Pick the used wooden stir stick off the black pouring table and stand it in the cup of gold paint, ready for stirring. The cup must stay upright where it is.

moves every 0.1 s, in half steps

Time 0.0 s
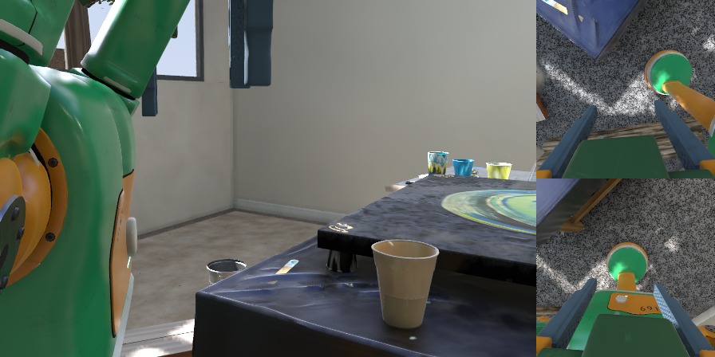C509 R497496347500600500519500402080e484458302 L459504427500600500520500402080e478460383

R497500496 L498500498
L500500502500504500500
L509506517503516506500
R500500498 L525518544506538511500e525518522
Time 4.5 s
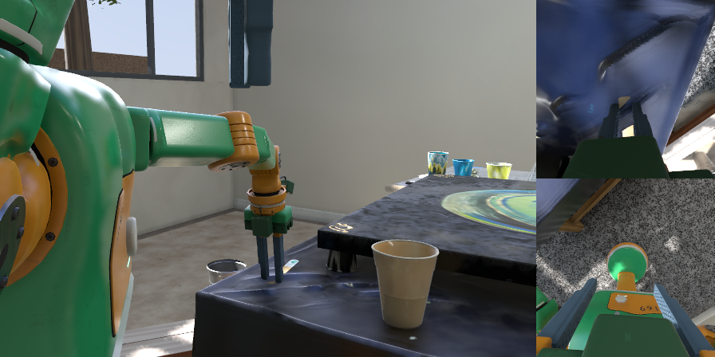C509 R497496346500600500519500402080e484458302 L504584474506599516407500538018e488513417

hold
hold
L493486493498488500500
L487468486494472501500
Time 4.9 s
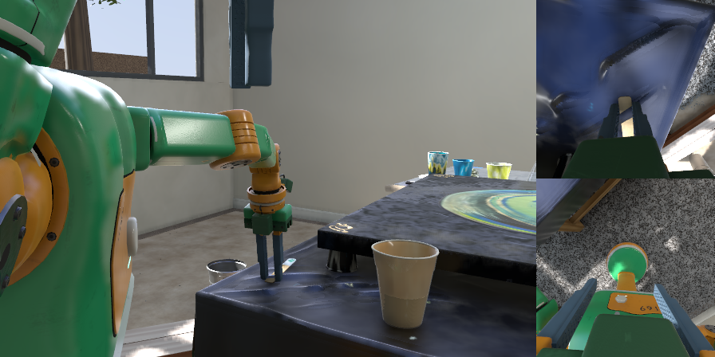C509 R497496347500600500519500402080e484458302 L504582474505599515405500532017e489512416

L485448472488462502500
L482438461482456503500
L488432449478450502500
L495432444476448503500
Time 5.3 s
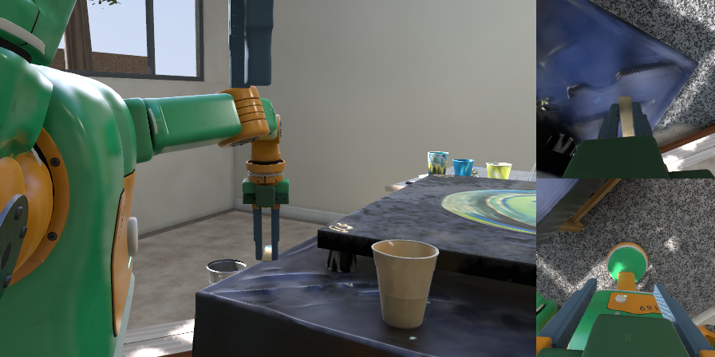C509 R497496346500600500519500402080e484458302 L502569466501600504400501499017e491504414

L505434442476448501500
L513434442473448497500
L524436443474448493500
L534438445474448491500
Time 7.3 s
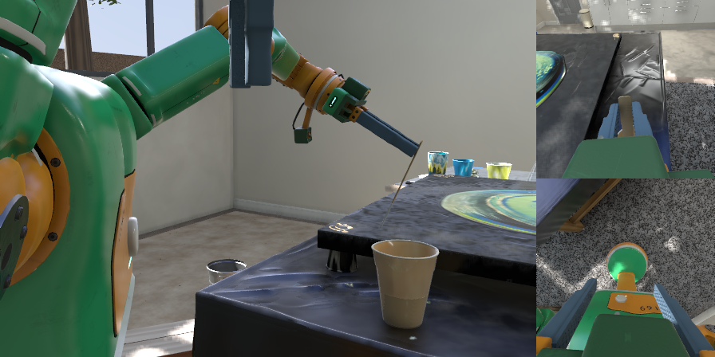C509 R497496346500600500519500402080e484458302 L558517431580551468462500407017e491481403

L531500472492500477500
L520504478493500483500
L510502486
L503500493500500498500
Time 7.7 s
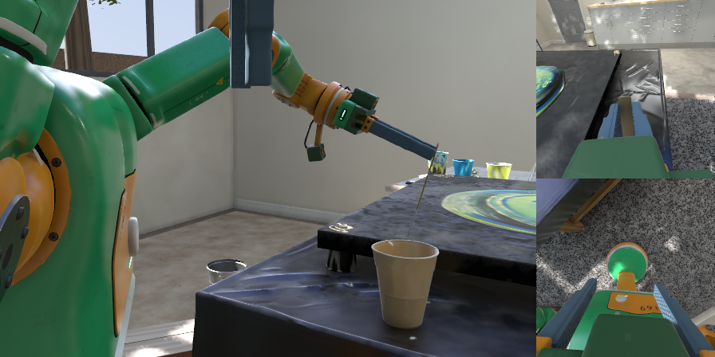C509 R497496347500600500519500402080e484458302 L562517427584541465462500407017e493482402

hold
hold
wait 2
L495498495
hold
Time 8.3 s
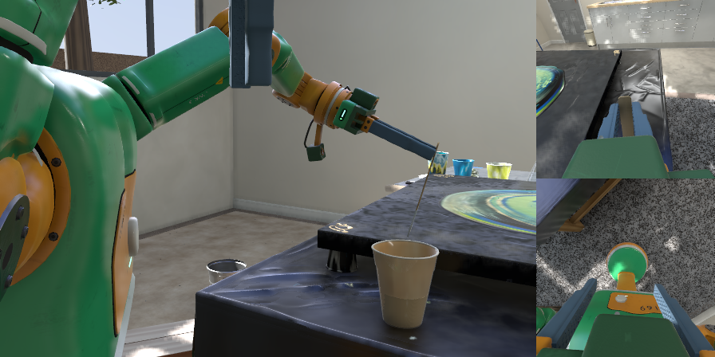C509 R497496347500600500519500402080e484458302 L562517427584541466462500407017e493482401

hold
hold
hold
L498518498
L498538500500500498500
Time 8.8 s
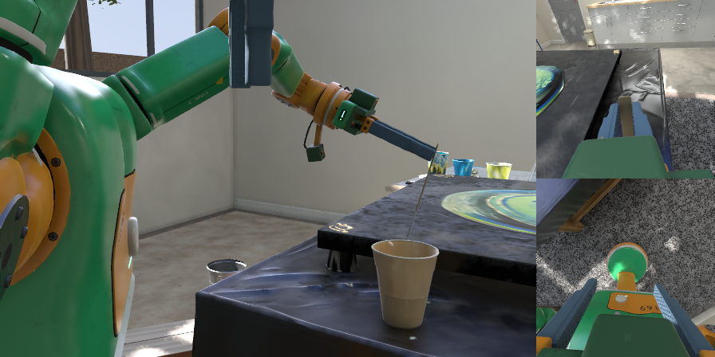C509 R497496346500600500519500402080e484458302 L562519427584541466462500407017e493482401

L500562500
L498578500
L498586498
L497584496e516554507
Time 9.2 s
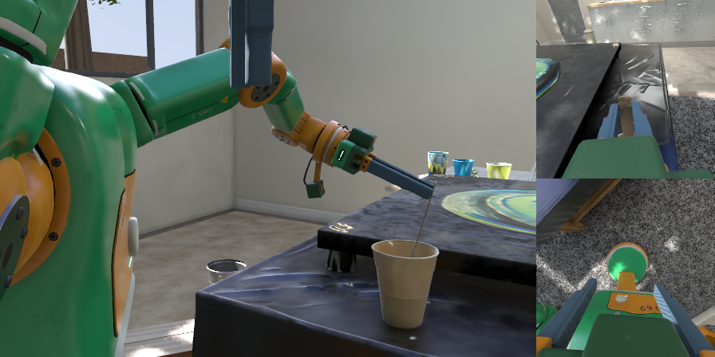C509 R497496347500600500519500402080e484458302 L562534428585540465462500408017e496490404

L495574497e515554503
L496560499e511550504
L498542498e507538503
L498530498e502526502
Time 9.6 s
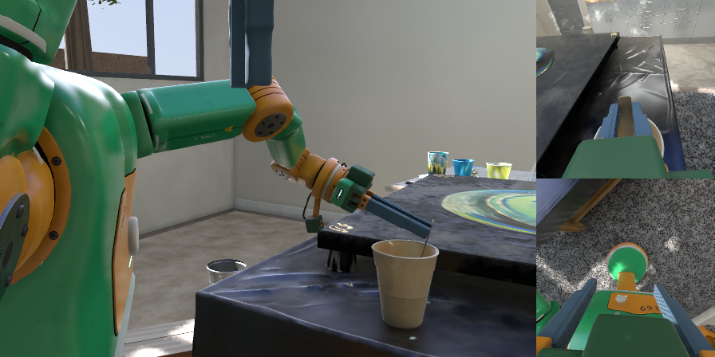C509 R497496347500600500519500402080e484458302 L562548428585540465462500408017e498500405

L498518498e500516502
L498510498e500512500
L497504496e500506500
hold
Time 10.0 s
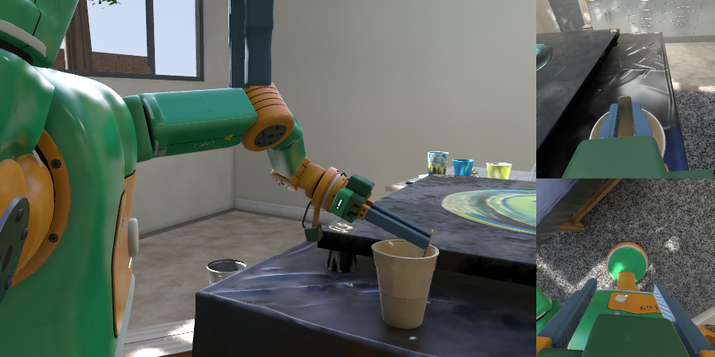C509 R497496346500600500519500402080e484458302 L562551428585540465462500407017e498503405

hold
hold
L498498498500500500515
hold
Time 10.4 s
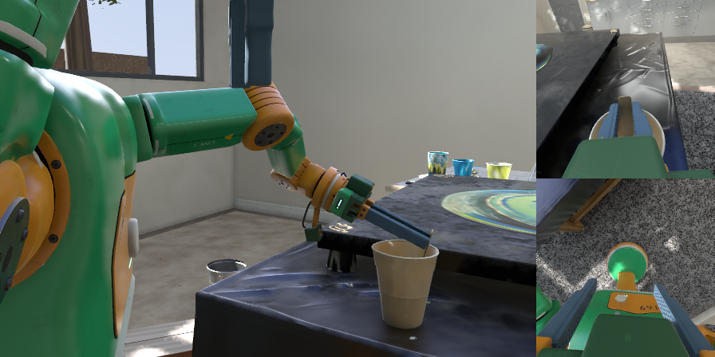C509 R497496347500600500519500402080e484458302 L562551428585540465462500408023e498503405

hold
hold
L494494499
L482486503
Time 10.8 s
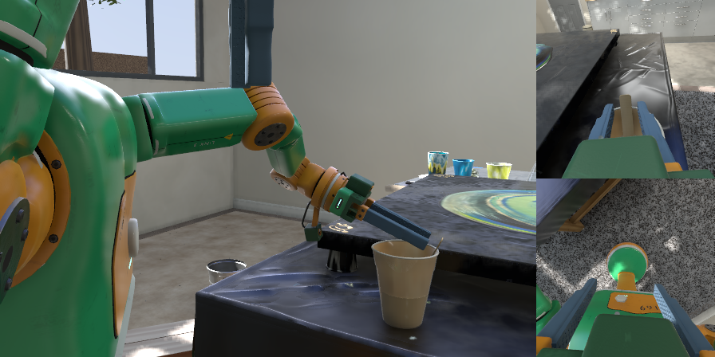C509 R497496347500600500519500402080e484458302 L562550428585540465462500408032e498502405

L467472510
L454458515
L446450518
L443446519
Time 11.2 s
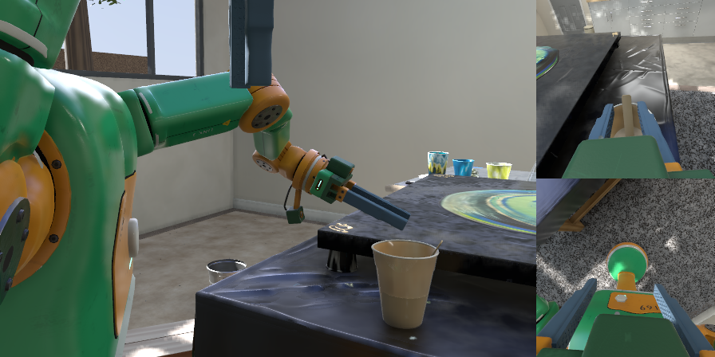C509 R497496347500600500519500402080e484458302 L553542431585540466463500407032e496496406

L448450516
L459458512
L473472507
L486486503
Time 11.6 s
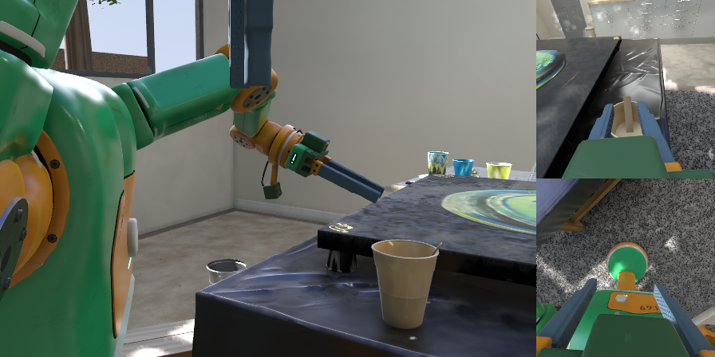C509 R497496347500600500519500402080e484458302 L545534435585541466463500407032e493490408

hold
hold
hold
hold
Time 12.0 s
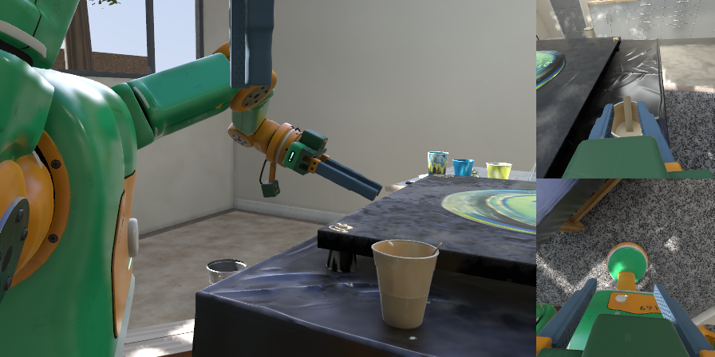C509 R497496347500600500519500402080e484458302 L544534435585540465462500407032e492490408

hold
hold
hold
hold
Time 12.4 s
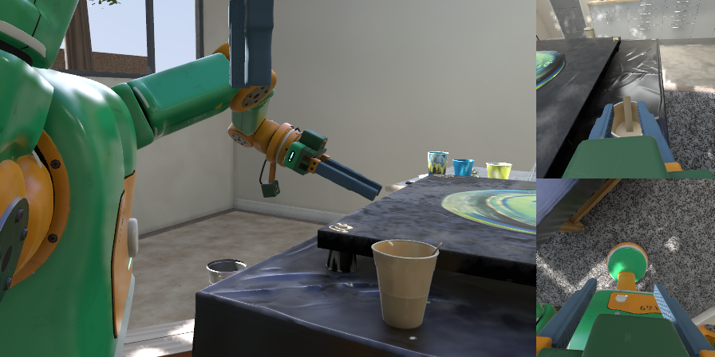C509 R497496347500600500519500402080e484458302 L544534435585540465462500407032e492490408

hold
hold
hold
hold
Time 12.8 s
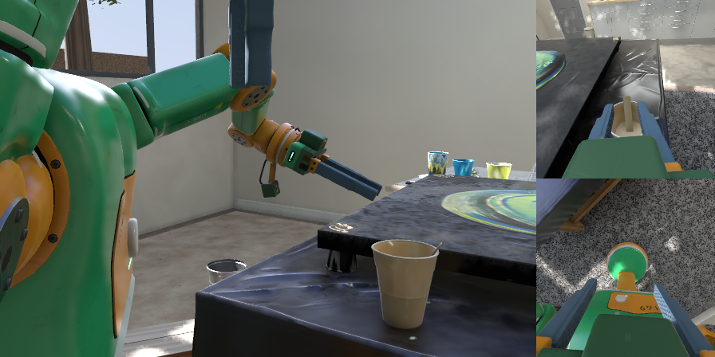C509 R497496347500600500519500402080e484458302 L544534435585540465462500407032e492490408

hold
hold
hold
hold
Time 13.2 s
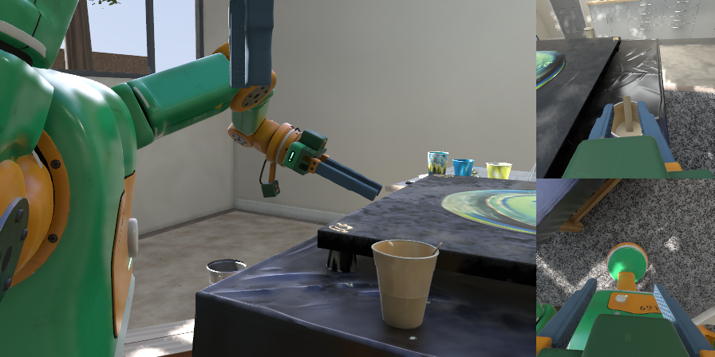C509 R497496347500600500519500402080e484458302 L544534435585540465462500407032e492490408

done
